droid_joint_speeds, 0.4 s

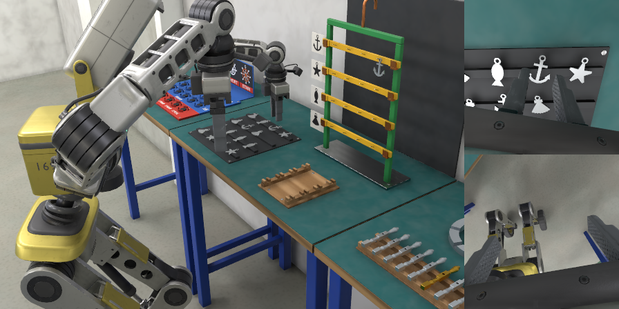R joints 155 52 -115 97 -48 113 -135, 334 -271 1119, 0 0 -100, 0 -100 0, 110. L joints 109 55 -118 69 104 -83 -155, 512 424 839, 0 0 -100, 25 -97 0, 30. Torso joints 271. Base. Camera 346 -1161 1530, 1 89 -46, 100 -4 -5

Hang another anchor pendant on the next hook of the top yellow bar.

[0.00, 0.00, 0.00, 0.00, 0.00, 0.00, 0.00, 0.00, -0.05, -0.04, 0.00, -0.08, 0.01, 0.00, -0.04, 0.73, 0.000, 0.000, 0.000, 0.000]
